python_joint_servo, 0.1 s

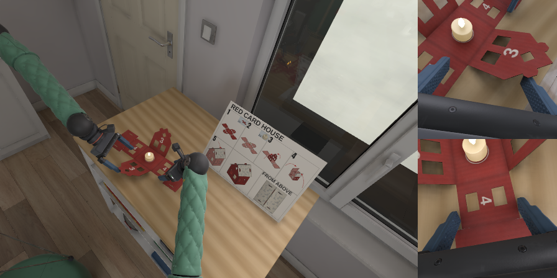R joints 53 33 -54 97 -88 84 -55, 766 -39 16, -19 59 -79, 95 30 0, 89. L joints 94 56 -113 133 -137 38 49, 634 96 42, 45 -54 -71, -77 -64 0, 110. Torso joints 601. Camera 486 -501 864, 47 45 -76, 78 -61 12
right.servo_j([0.932, 0.580, -0.939, 1.696, -1.535, 1.459, -0.959])
right.gripper.move(0.089)
left.servo_j([1.643, 0.971, -1.979, 2.326, -2.383, 0.659, 0.854])
left.gripper.move(0.110)
torso.move(0.601)

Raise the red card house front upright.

right.servo_j([0.933, 0.581, -0.939, 1.701, -1.538, 1.458, -0.957])
right.gripper.move(0.083)
left.servo_j([1.688, 0.950, -1.993, 2.294, -2.319, 0.636, 0.833])
torso.move(0.597)
